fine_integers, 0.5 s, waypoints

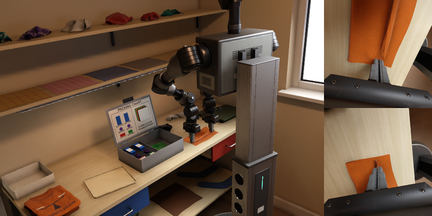R 419 -147 802, 2 -10 -99, -97 -22 0, 2. L 375 48 801, 0 0 -100, -98 -22 0, 2. Base. Camera -1107 1077 1746, 81 -45 -36, -51 -86 -7
41875,-14669,80187,24052,-19170,1227,202,37531,4833,80132,-24502,19657,-29,175,0,0,0

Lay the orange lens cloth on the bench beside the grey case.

41531,-14820,79568,23999,-19118,1277,1402,37100,4755,79310,-24501,19654,-20,1375,0,0,1
